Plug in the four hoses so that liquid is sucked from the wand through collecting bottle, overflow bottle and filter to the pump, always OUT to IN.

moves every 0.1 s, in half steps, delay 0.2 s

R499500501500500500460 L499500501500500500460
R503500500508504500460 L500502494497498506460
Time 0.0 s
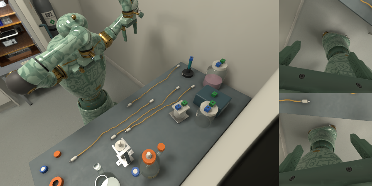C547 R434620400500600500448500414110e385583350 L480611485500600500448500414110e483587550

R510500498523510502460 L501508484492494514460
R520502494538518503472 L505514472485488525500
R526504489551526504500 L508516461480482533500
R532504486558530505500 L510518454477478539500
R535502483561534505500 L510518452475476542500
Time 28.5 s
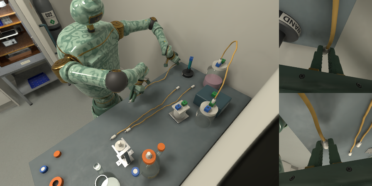C547 R476677400464587465570500428014e470593358 L570681500551578535444500583014e519613545

R583420473528514465500 L460432410466466538500
R585430473528516465500 L464440404465464536500
R587438472528516465500 L468446400462464533500
R587446469525516465500 L473450396460462530500
R589450467524516463500 L474452392457460527500e514486464
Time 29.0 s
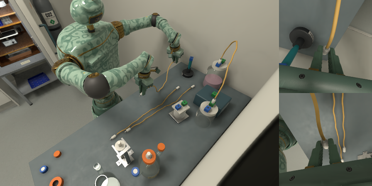C547 R497652393492599494561500421014e457585342 L560661478514598516424500564014e525603536

R591456468522516462500 L477456389456460523500e510490469
R593460466519518462500 L479458385455462518500
R596464464519518462500 L482462380455462516500
R600468460519518462500 L484464376454460514500
R603474457517516461500 L487468370454460508500
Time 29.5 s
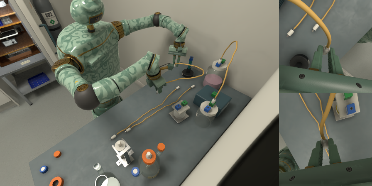C547 R518641386521597512550500413014e450590334 L554651453494598484407500537014e529600526

R605478456515516463500 L489472369456462504500
R608482453512514463500 L490474370459464502500
R611486450512514463500 L492480376463464500500e509512447
R614494448512512463500 L497494385472464498500
R611504450511510464500 L503508394479466497500
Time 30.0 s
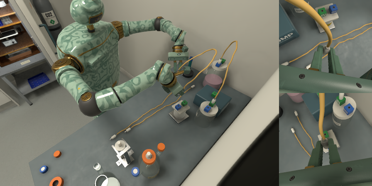C547 R548633373556580522535500406014e452599334 L551642416500582443400500500014e531605516

R599522464508508469500 L509524401486472496500
R580536483504504478500 L514536407492480497500
R558540499 L515538426
R538534507500502497500 L513534446
R519520510 L507518472
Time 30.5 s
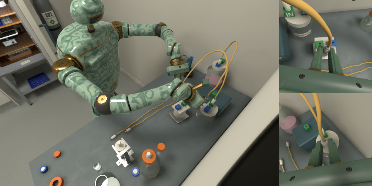C547 R575635362577560523529500404014e461611343 L552645388518572433404499474014e532608496

hold
L498500501499500498500
R498500504
hold
hold
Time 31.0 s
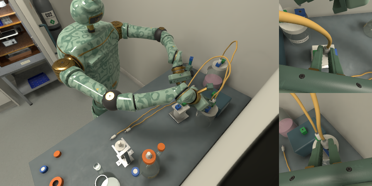C547 R580640362578559522528500404014e465613349 L554650381519571432404500472014e531611489

hold
L500498500
L501498502
hold
hold
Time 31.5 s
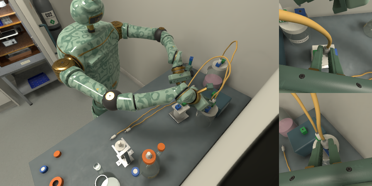C547 R580640363578559523528500404014e466613349 L554650381519571432404500472014e531611489

hold
R500506500 L511510501
R502512499 L521522503
R502518499 L518528503
R500516500 L510526502
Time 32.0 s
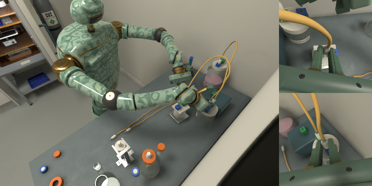C547 R581641363578559523528500404014e466613350 L556651381519571432404500473014e531612489

R498514501 L503520500
R498510501 L498514501
R499512498 L498512501
R499512498 L498512501
L498514501
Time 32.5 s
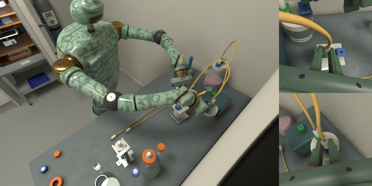C547 R581645363578559523528500404014e466616351 L558657381519571432404500473014e530615489

R500508500
hold
hold
hold
hold
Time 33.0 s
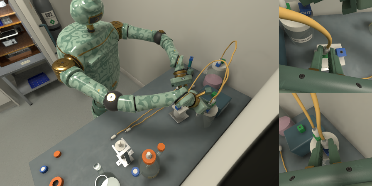C547 R581645363578558523528500404014e466617351 L558657382520570431404500473014e530616489

L500506500503500500500
L500496500500500500500
L500490500
L499484498
L497488500
hold
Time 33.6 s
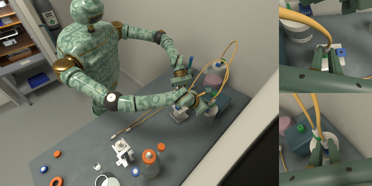C547 R581646362578558523528500404014e466617351 L558656381520570431404500472014e530616489

hold
hold
hold
hold
L498504501
L497508505
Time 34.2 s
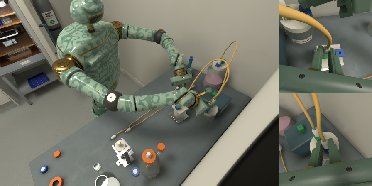C547 R581646362578558523528500404014e466617351 L558655381520570431404500472014e531615489

L498510504
L498510501
L499512498
L497514500
L500516500
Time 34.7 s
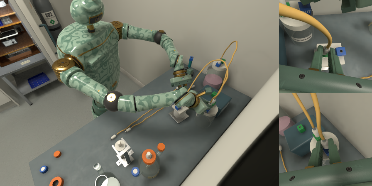C547 R581646363578558523528500404014e466617351 L558657382520569431404500472014e530616490

hold
hold
L500506500503500500500
L500498500500500500500e501490502
L500492500
L500486500
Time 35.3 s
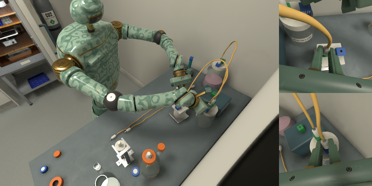C547 R581646363578558523528500404014e466617351 L558657382520569430404500472014e530617490

hold
hold
hold
hold
hold
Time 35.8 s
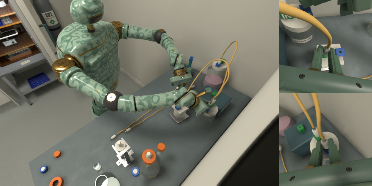C547 R581646362578558523528500404014e466616351 L558655382520568430404500472014e531615491

hold
hold
L497502497503500500500
L498504494506500500500
L498508494
L500510497
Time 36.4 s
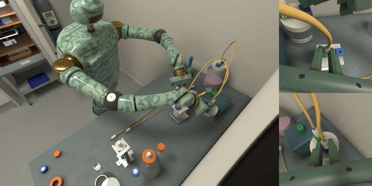C547 R581646362578558523528500404014e466616351 L558655382520569430404500472014e531615490

L500514500
L500512500
L500510500
hold
hold
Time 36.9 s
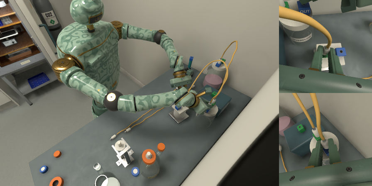C547 R581646363578558523528500404014e466616351 L558658381520570431404500472014e530616489

hold
hold
hold
R498512501 L500512500503500500500
R498520501498500504500 L500518500504500502500
R500526500498500507500 L500524500
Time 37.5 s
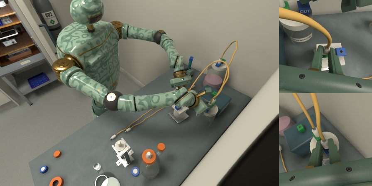C547 R581646362578558523528500404014e466617351 L558658381520570431404500472014e530616489

R501528502 L499524498504500502500
R501534502498498510500 L499530498507500502500
R501540502 L499536498508500503500
R501546502498500513500 L499540498510502505500
R501550502498500513500 L499544498
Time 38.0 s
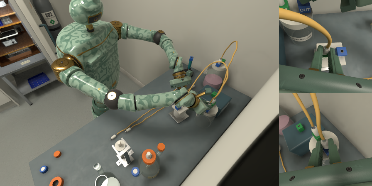C547 R581647363578559522527499404014e467617353 L557659381521570432404501472014e530616488

R501546502 L499538498
hold
hold
hold
R500522500500500506500 L499518498504500502500
R500502500500500500500 L497502500500500500500
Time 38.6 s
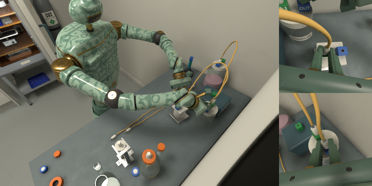C547 R581648363578559522527499404014e467617354 L557660381521570432404501472014e530617488

R500498500 L497498500
R498496501498500501518 L498498501503500500518
hold
L498498501500500500500
hold
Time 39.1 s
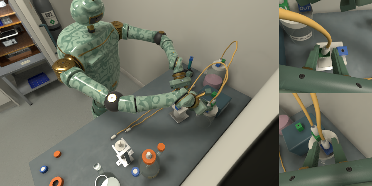C547 R581648363578559522527499404032e466618351 L557660381521571432404502471032e530617489

R497498500 L498496504
R476482494e478488466 L493478519
R451468487e452482436 L486458539
R418464482 L481440551506500500500
R393468482 L478434554513502502500
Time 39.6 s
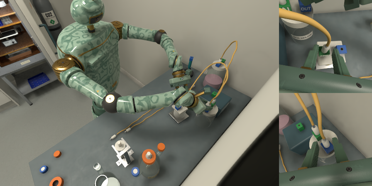C547 R578645362578559521527499404032e464616349 L557657384521570432404502471032e531616491

R378474479502498499500 L478432554518504505500
R372482479501498502520 L479436555522508507520
R371490480500496506500 L481442554527516506500
R369494485498494510500 L482448553529528506500
R368504486494492521500 L485458553534538505500
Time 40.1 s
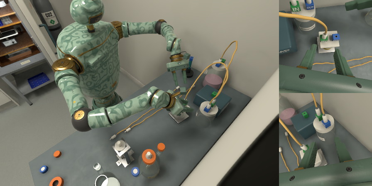C547 R550638356578559521527499404052e440613326 L552640398517579441403502475052e532603501

R366512484491492532500e417464472 L487464552535544504500
R368522486489492542500 L490474549535548501500
R369526487487490546500 L493482546537552497500
R375532488484490549500 L499492544536554492500
R380534488483490550500 L502500541536554490500
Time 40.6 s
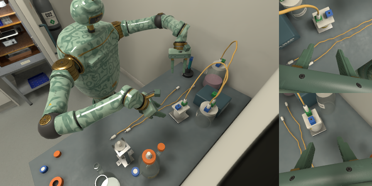C547 R519640353563575520532499405052e416607317 L549631410499593462400502507052e531592499

R383540488481490551500 L505512539533552487500
R384544490480490553500 L508522536531552484500
R384548490477492552500 L511534533528554481500
R384552490477492552500 L513544533528554478500
R380562488475490554500 L518564532526552475500e504524502
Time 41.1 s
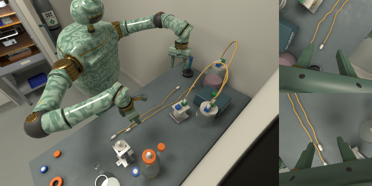C547 R485651349521598508541499409052e408602316 L550633422499600496418502557052e530588492

R382564487475488554500 L521584533523548472500e508542509
R400554489472486553500 L522602534525536468500e508556509
R424542489471484552500 L523612533527524461500e506564500
R450528491468482552500 L524612530528512454500
R465524491467480550500 L521606530529502451500
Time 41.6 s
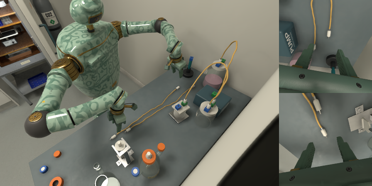C547 R457666346476596485550499414052e409602316 L555653430526595516448500585052e531597493

R479532492467480545500 L517592525526498453500
R483546493471482536500 L514578522522500459500
R489556496482488521500 L509554513513500475500
R493554498492496509500 L504534507505500490500
R497534500 L500514503500498497500
